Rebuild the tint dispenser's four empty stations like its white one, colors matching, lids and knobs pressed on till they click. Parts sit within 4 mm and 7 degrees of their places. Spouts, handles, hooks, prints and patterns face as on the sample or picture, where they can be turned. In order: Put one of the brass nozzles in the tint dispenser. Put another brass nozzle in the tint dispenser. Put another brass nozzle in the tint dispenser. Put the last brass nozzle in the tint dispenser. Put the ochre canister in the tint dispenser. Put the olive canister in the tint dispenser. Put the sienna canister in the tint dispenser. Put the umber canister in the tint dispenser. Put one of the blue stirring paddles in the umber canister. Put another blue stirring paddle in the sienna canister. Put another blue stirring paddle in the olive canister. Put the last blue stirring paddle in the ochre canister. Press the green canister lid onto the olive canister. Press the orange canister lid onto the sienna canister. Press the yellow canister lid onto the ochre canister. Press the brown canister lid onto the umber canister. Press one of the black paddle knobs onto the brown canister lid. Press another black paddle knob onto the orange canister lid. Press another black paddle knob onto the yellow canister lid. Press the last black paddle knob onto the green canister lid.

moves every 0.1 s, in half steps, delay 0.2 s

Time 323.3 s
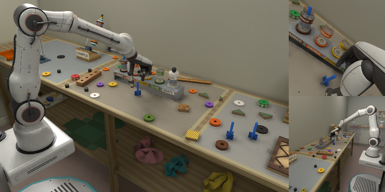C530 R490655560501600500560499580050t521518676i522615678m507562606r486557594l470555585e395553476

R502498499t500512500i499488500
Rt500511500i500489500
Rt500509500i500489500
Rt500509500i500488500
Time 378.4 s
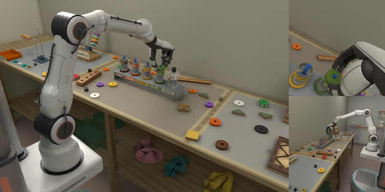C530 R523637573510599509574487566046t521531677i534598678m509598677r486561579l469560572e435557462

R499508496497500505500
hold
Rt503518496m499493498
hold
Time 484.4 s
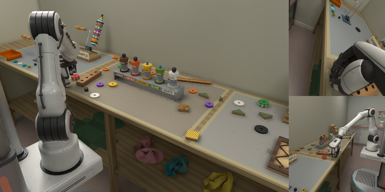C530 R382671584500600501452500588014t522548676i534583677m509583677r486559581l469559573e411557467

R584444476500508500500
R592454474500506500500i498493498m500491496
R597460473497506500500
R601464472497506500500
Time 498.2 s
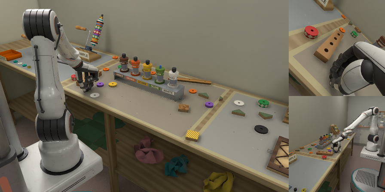C530 R413673573500600501539499592014t520548677i535583679m509583678r486557589l470556580e413553454

Rt502515496r500501496l500501497
Rr499501496l500501497
Rr499501496l500501497
Rr499501497l500501497
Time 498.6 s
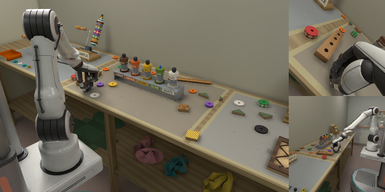C530 R413673573500600501539499592014t520548677i534583679m509582677r487558584l470558576e413553454

hold
R502488499r500502498
R505466496
R522446492
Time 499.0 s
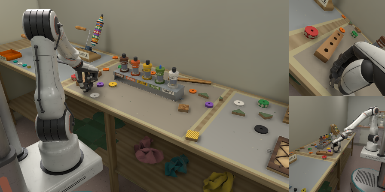C530 R413673573500600501539499592014t520547677i534583679m509582677r486558581l469559573e413553454

R547434482r499502499
R572436475
R584444471
R589452470t503518494i498489496m499494497
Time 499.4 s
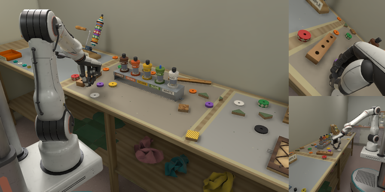C530 R420661571500600501539499592014t520547677i534583679m509582677r486561580l469559572e414551447

R593458469t503519494m499493497
R598462472
R599464476
R601462485
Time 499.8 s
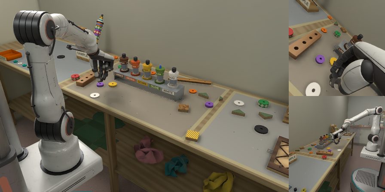C530 R440651564500600501539499592013t521548677i534583679m508582677r485561580l469559572e415551437

R601464491
R600466496
R602466502
R603466507
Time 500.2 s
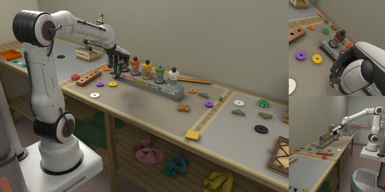C530 R462644561499600501539499592013t521548677i534583679m508582677r485561580l469559572e415551436

R603466509
R602466515
R598468519
R597470522
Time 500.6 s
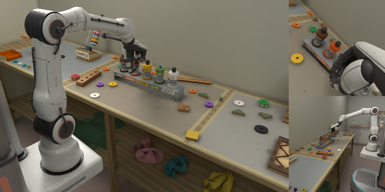C530 R484636563500600500539500592013t521548677i534583679m508582677r485561580l469559572e421551444

R601470524
R600474525
R597478525
R580490520502502499500
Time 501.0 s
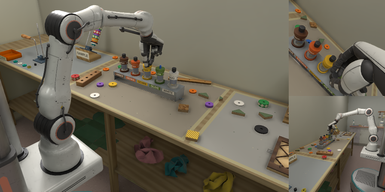C530 R504630568500600500539500592013t521548677i534583679m508582677r485561580l469559572e431554456

R558504512
R531510506
R511504501
hold
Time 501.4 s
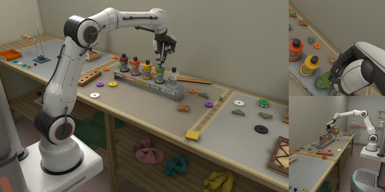C530 R521629572499600500539501592013t521548677i534583679m508582677r485561580l469559572e443560465

hold
hold
hold
hold
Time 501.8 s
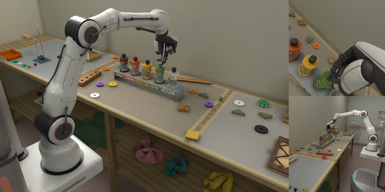C530 R523629573500600500540500592013t521548677i534583679m508582677r485561580l469559572e443561465

R497498497
hold
hold
R499498498
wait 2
R497504497
R495510497t502518495i498488496m500494498
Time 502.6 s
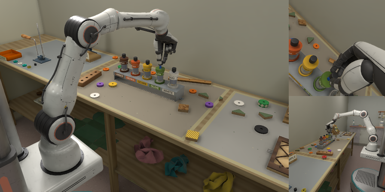C530 R523629573500600500540499592013t521548677i534583679m508582677r485561580l469559572e443561465

R496512498
R499512498
R500512497
R499512498
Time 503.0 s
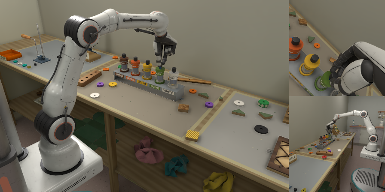C530 R522632573500600501540499592013t520548677i535583679m508582678r485561580l469559572e443561465

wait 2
R500504497
hold
Rt504522493i497487495m500492496
R497508497t505533487i496481492m500487493
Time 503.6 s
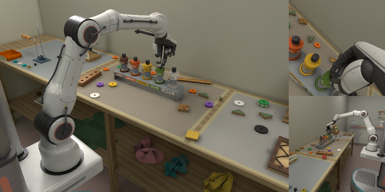C530 R522633573500600501540499592013t520548677i535583679m508582678r485561580l469559572e443561465

R497510497t505535486i495480492m499485493
R499512498t506536485i495480492
R500516497t506536486m499485493
R500518497i495479492
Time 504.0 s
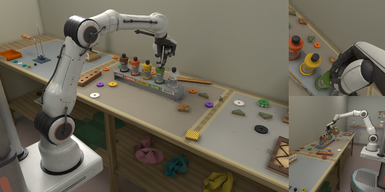C530 R522633573500600501540499592012t520549677i535582678m509582677r485561580l469559572e443561465

R499522496
R497524497
R497528497t506536486i496480493m500484493
R499530498
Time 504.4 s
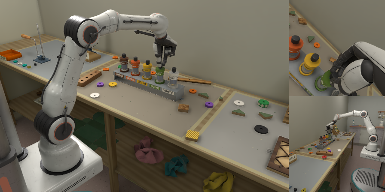C530 R522633573501600501540498592012t520549676i534582678m508582677r485561580l469559572e443561465

R500534497
R499536496
R497538497
R497532497
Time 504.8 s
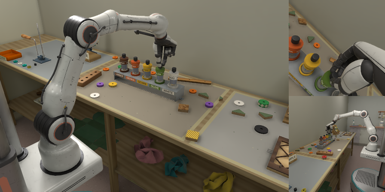C530 R522634573501600502540498592012t520549676i535582679m509582677r485561580l469559572e443561465

R497524497
R499516496
R500508497
R499498498
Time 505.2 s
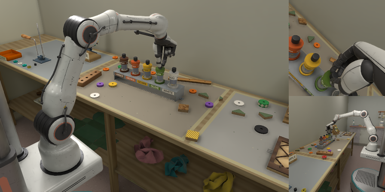C530 R522634573501600502540498592012t520549676i535582679m509582677r485561580l469559572e443560465

R499490498
R497482497
R499478496t504529489i496483493m499486493r500501499l500501499
R500484497t504525491i496485494m499488494
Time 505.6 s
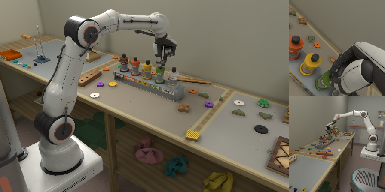C530 R522633573500600500540500592012t520550676i535583679m509582678r485561580l469559572e443561465

Rr500500499
R499498498
hold
R499500498
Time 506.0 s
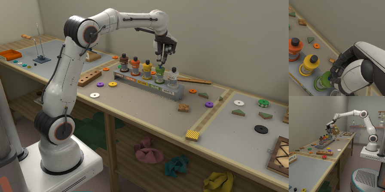C530 R522630573500600501540499592012t520549677i534583679m508582678r486562579l468560572e443561465

R499508498
R497514497
R497516497
R500512497
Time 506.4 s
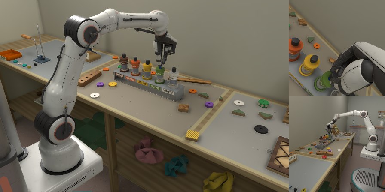C530 R522631573500600500540499592012t520549676i534583679m508582678r486561579l468560571e443561465

R500508497
hold
Rt504529489i497483494m500487494l501499501
Rt504533487i496482493m500485493
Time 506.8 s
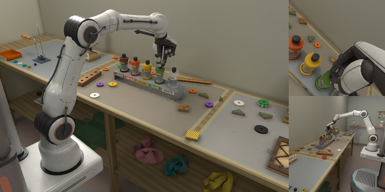C530 R522633572500600501540499592012t520549676i534583679m508582677r486561579l468560571e443560465

Rt503526491i497486495m500488495
Rt501509498i498495499m499496499l500501500
Rt500499500i499501500m499500500
Rt500499500i499502500m499501500
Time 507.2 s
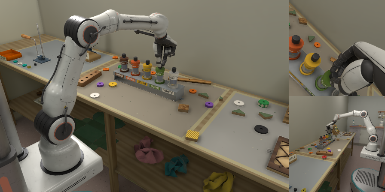C530 R522633572500600501540499592012t520549676i535583679m509582678r486561579l469559572e443561465

Rt500499500i500502500m500502500
Rt500499500i500502500m500503500
Rt501495500i500506500m500506500r500499502l501499501
Rt501495500i499507499m501508500l500499504
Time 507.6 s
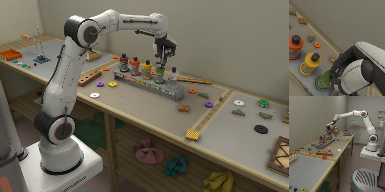C530 R522634572500600501540499592016t520546677i534585679m508583678r486561579l468560572e443561465

Ri499504499m501505500r500497509l501498506
Rt501500500r500498506l501497508
Ri500499500m500499500r500496506l501498505
Ri500499500r500498505
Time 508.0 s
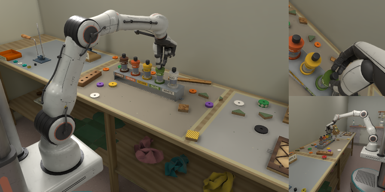C530 R522634572500600500540500592029t521541677i534592678m509591678r486559582l468559575e443561465

Rl501500502
Rr500500503l501500502
Rr500501502l501500502
R499494498r500501502l500500502
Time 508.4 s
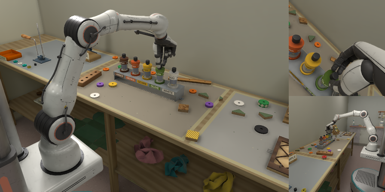C530 R522634572500600500540499592027t521542677i534591678m509590678r486556590l469557581e443561465

R499474498r500501502
R497452497l500499501
R492434491l501499501
R485424481
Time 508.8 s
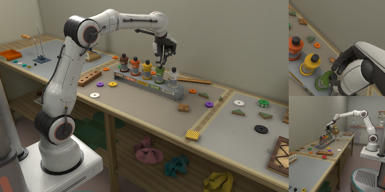C530 R522631573500600501540499592027t521542677i534591678m509590678r486557593l469557583e443560465

R473420470
R467426465
R471442467
R480464478
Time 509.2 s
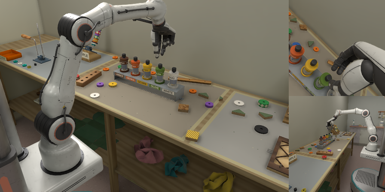C530 R518615568501600501540499592027t521542677i534591678m509590678r486557594l470556584e439558461

R490482488
hold
hold
hold
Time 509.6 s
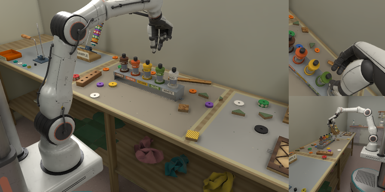C530 R514608564501600501540499592027t521542677i534591678m509590678r486557594l470556584e435556457

hold
hold
hold
hold
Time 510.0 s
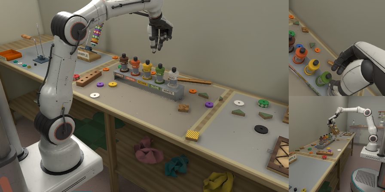C530 R514608564500600501540499592027t521542677i534591678m509590678r486557594l470556584e435556457

hold
hold
hold
hold
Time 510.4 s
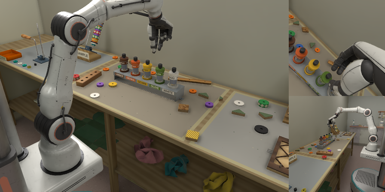C530 R514608564500600500540499592027t521542677i534591678m509590678r486557594l470556584e435556457

done
